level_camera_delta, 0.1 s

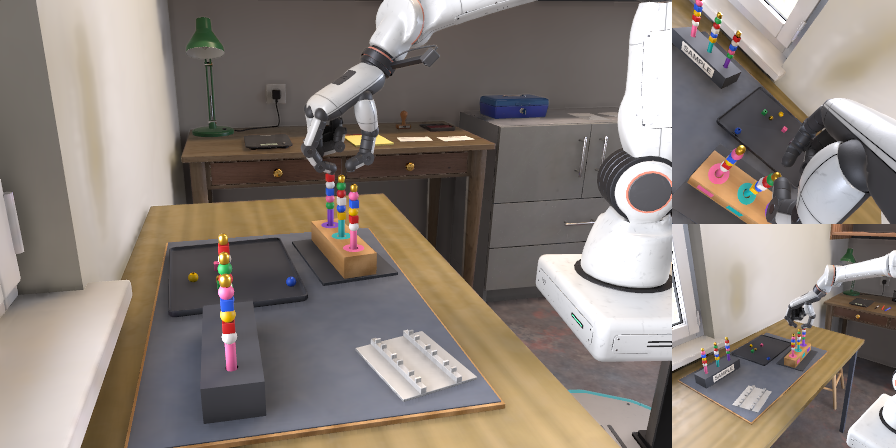R 7 253 997, 0 100 0, -92 0 -39, 6, tips 24 47 155, 25 86 157, 10 62 97, -14 58 84, -31 56 76. Base. Camera 427, 0 33 94, 100 0 0

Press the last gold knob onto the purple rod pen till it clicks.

R475489487500501500501t501500500i500501500m499501507r500500507l500500504 B500500500
